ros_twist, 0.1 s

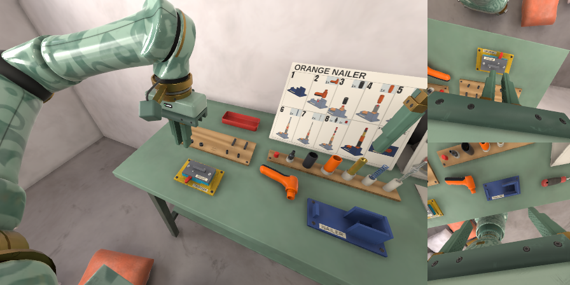R 469 -200 279, -1 -1 -100, 0 -100 1, 110. L 422 210 197, 0 1 -100, 4 100 1, 13. Base. Head 24 43. Camera 200 33 449, 67 29 -69, 40 -92 0

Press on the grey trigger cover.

finished: true
